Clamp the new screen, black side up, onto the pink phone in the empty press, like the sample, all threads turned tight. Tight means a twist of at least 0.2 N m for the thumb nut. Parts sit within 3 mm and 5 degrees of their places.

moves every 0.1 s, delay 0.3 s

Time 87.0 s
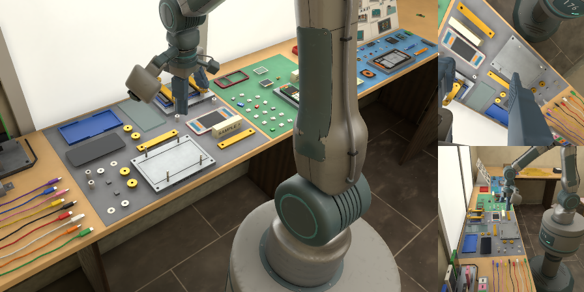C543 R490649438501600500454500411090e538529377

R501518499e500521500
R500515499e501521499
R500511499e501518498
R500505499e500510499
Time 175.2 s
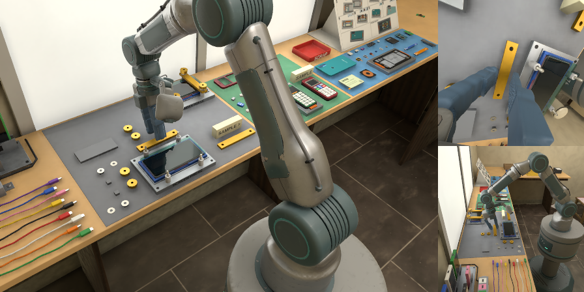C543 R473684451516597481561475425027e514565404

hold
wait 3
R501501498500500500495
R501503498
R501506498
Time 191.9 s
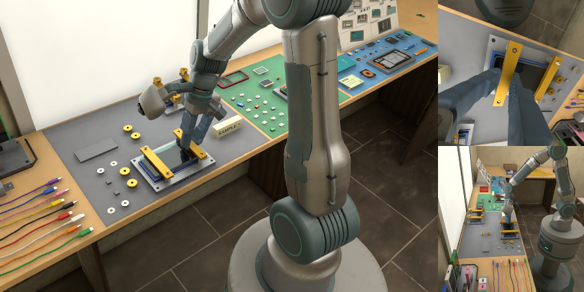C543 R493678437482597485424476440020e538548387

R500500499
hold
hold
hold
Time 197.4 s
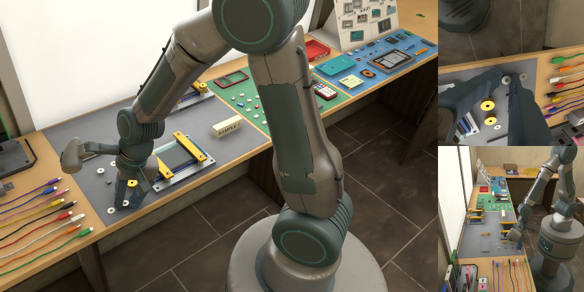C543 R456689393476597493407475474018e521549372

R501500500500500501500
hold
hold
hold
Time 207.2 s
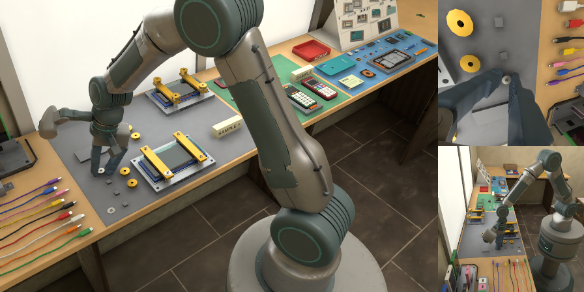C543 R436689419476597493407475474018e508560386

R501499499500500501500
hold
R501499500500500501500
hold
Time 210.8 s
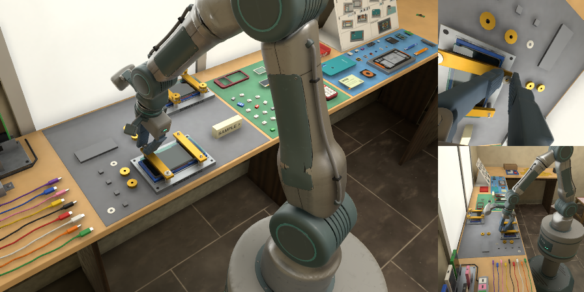C543 R464677435482597518430474567016e528548378

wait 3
R501500499
hold
R500501500
hold
R501500499
R501500499
hold
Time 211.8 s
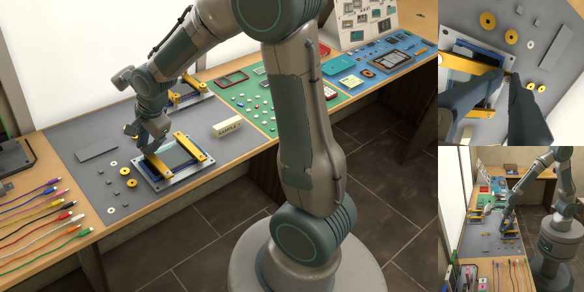C543 R464678435482597518430474567016e528549379

hold
R500499499500500500503
hold
hold
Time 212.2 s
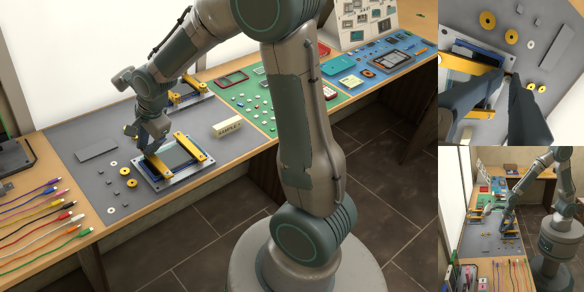C543 R464678435482597518430474567016e528549379

hold
R500499500
hold
hold
hold
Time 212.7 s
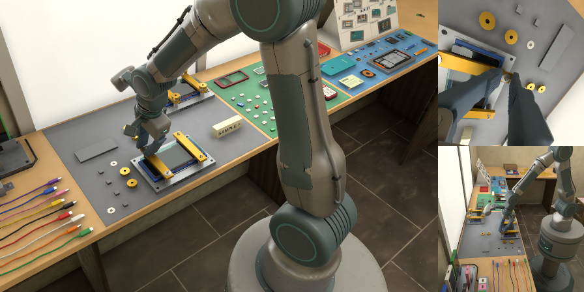C543 R464678435482597518430474567018e528549379

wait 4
R501492500500499500500
R500486501500496500513
R497487503499485499500
R495493506498474497500
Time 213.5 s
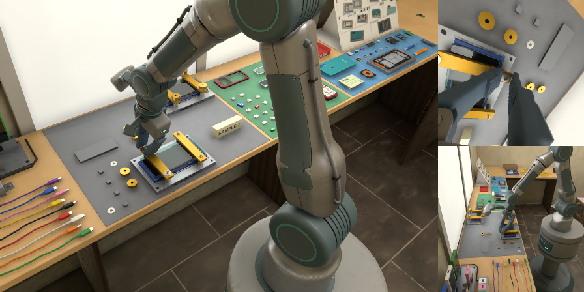C543 R464678435482597518430474567019e527549379

R493497509498468496500
R493499509498466496500
R494499509498465496500
R494499510499464495500
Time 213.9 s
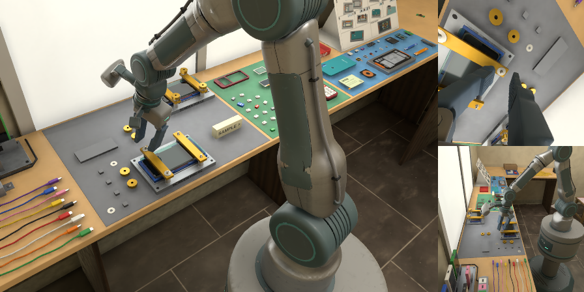C543 R462674437481598511414478546032e528549380

R494499509500464495500
R494499509500464495500
R495498510501465495500
R495500511502465496500
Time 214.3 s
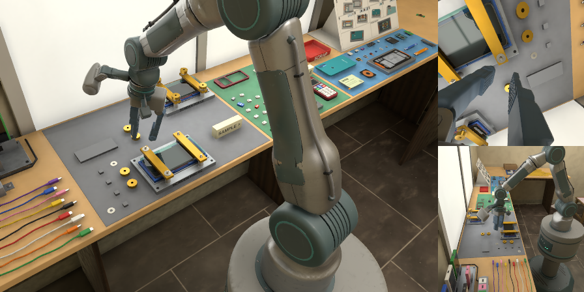C543 R459674442486599500401486496032e524553387

R494505510502465496500
R494512510503465496500
R494518510503469497500
R496520508503474498500
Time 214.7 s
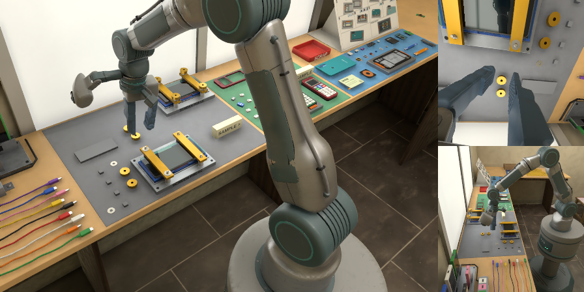C543 R456674446494600496417493445032e518557392

R498514505502483499500
R499506502501492499500
R500501500501497500500
hold
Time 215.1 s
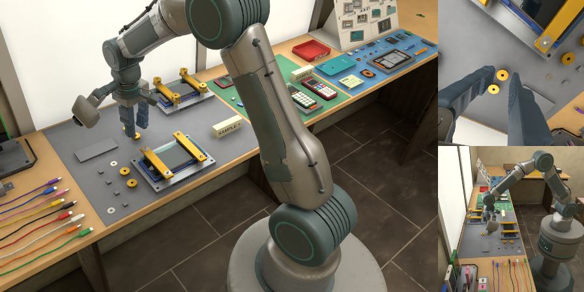C543 R454683450500600499448499415032e512563397

hold
hold
hold
hold
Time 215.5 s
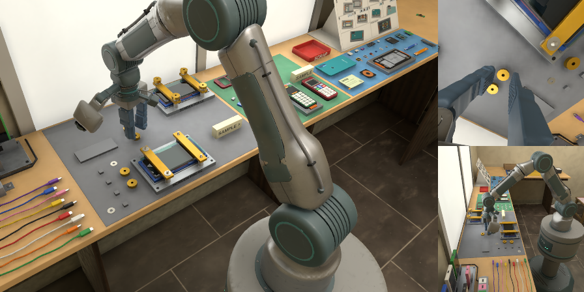C543 R453684451500600499452499412032e510564398

hold
R501500501
R501503502
R501506501
R500507500
R501506499
R501506499
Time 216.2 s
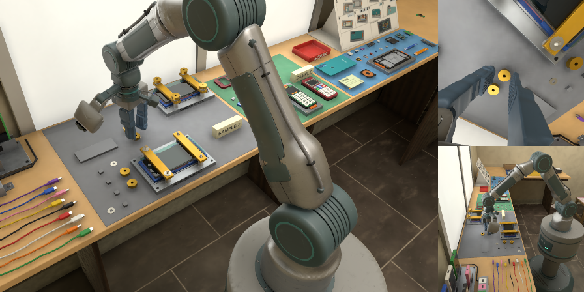C543 R453685451500600499452499413032e510564398

R501504499
R500502499
R500501499
hold
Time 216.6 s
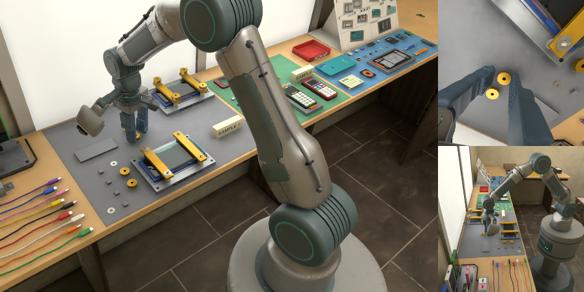C543 R454688452500600499452499413032e509565399

hold
R501499500501500499483
hold
R501499499500500500500
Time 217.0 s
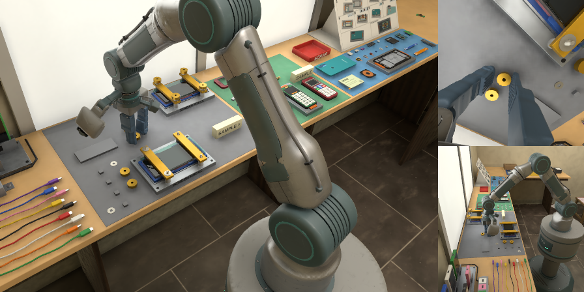C543 R453689452500600499452499413032e509566400

hold
hold
R500498499
hold
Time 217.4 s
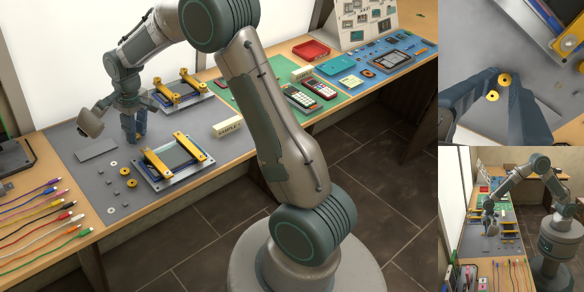C543 R454689452500600500452500413023e508566400

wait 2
R501489499500499500500
R501478498500496500500
R503468495500486500500
R506465492500474500500
R507473490500466500500
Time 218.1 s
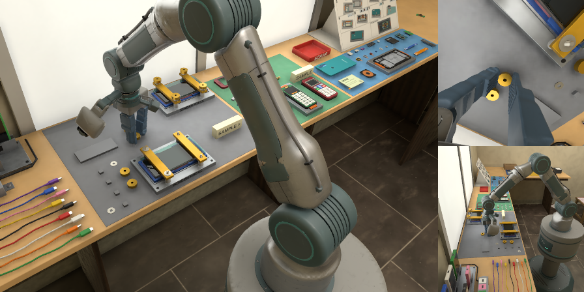C543 R454688452501600500452500412023e509565399

R507485490500463500500
R507494490500462499500
R508498490500462500500
R508499490500462500500
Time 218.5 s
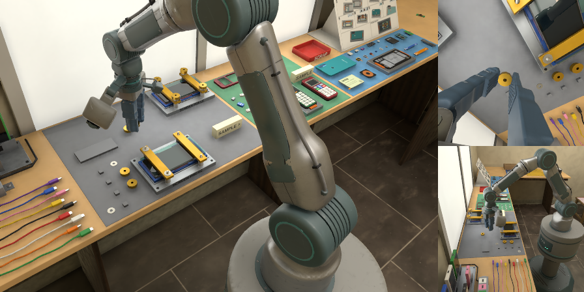C543 R456675449500600500485500401023e515559394

R508499490500462500500
R508498490500462499500
R508499489500463499500
R507499489500463500500
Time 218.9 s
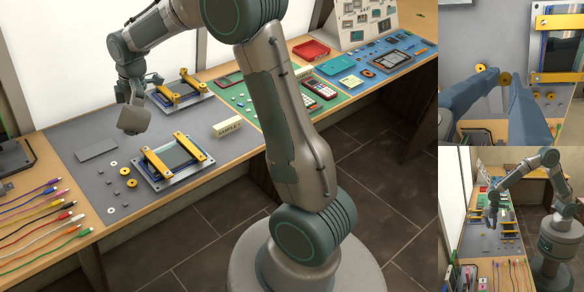C543 R459674446500600500534500406023e517557391

R508499489500462500500
R508498490500462500500
R508498490500462500500
R507498490500462500500
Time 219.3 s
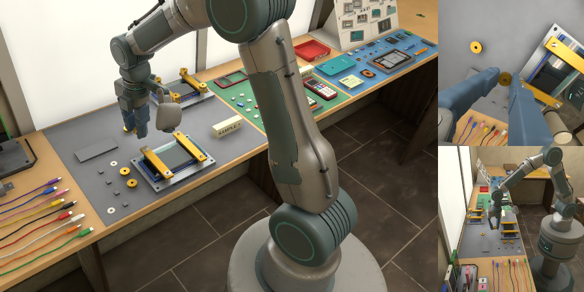C543 R462674441501600500584499445023e520555388

R507499490500462500500
R507499491500466500500
R506499492500472500500
R504500494500481500500
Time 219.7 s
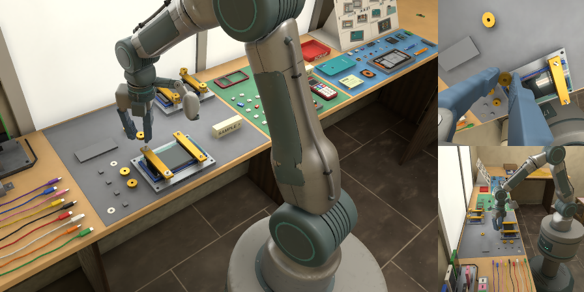C543 R466674438501600499600499500023e522553386

R502502497500490500500
R501501499500496500500
R501499499
hold
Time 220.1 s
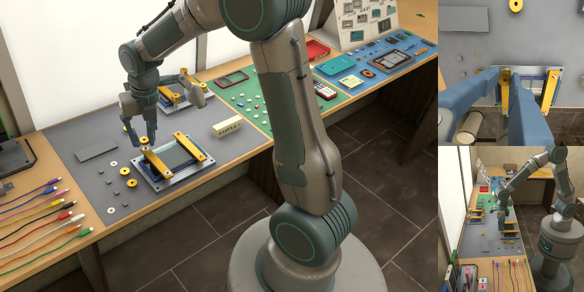C543 R468674435501600499591500541023e524551384

hold
hold
hold
hold
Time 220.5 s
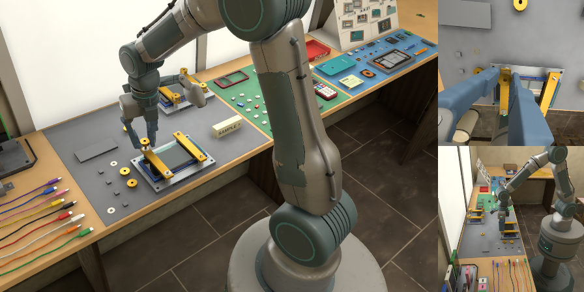C543 R468675434501600499590500545023e524551384

R501500499
R501502499
R501503499
R501503499
R501503499
R500502499
R500500499
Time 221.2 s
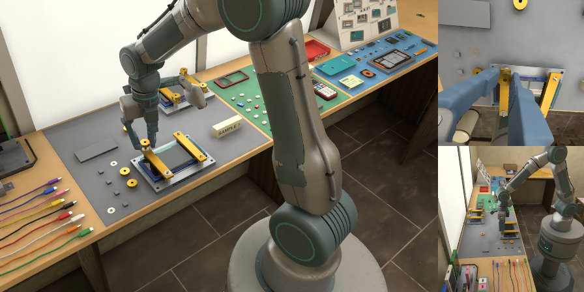C543 R469676434501600499590500544023e523552384

hold
hold
R501500498501517500500
R501500496501535500500
R500500494500548500500
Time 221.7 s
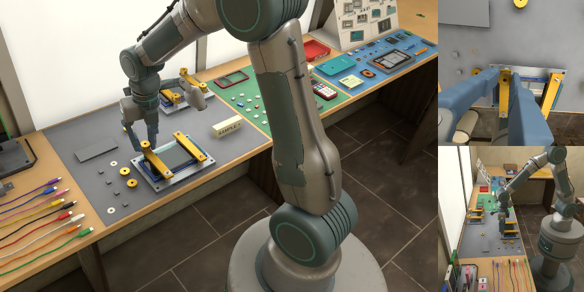C543 R469677434501600499590499544023e523552385

R499500493500555500500
R498500494500558500500
R497500494500559501500
R496500495500559501500
